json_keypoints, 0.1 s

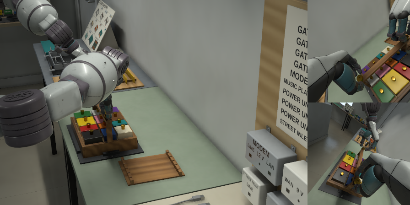R 674 -136 1027, 2 0 -100, 12 99 0, 28, tips 21 34 153, 34 82 155, 9 82 154. L 673 126 1027, -1 -1 -100, -98 22 1, 28, tips 21 -34 153, 33 -82 154, 9 -82 154. Base. Camera 363 -1605 1708, 29 87 -40, 95 -32 -2
{"right": {"points": [672.0, -135.9, 1147.4, 671.1, -159.9, 1027.4, 676.7, -112.2, 1027.4], "thumb": [20.9, 33.9, 152.8], "index": [34.0, 82.5, 154.6], "middle": [9.2, 82.1, 154.1]}, "left": {"points": [674.5, 127.5, 1146.9, 649.9, 131.3, 1027.1, 696.8, 120.9, 1026.8], "thumb": [21.3, -33.9, 152.9], "index": [33.2, -82.4, 154.4], "middle": [9.0, -82.3, 153.9]}, "base": [0.0, 0.0, 0.000]}

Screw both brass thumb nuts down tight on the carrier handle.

{"right": {"points": [675.1, -135.0, 1147.4, 682.4, -158.4, 1027.5, 669.3, -112.6, 1027.3], "thumb": [21.0, 33.8, 152.8], "middle": [9.2, 81.4, 154.0]}, "left": {"points": [674.1, 126.8, 1146.9, 651.1, 121.7, 1026.9, 698.1, 130.4, 1027.0], "thumb": [21.1, -33.7, 153.0], "index": [33.2, -82.5, 154.3], "middle": [9.0, -81.6, 153.8]}, "base": [0.1, -0.1, 0.000]}
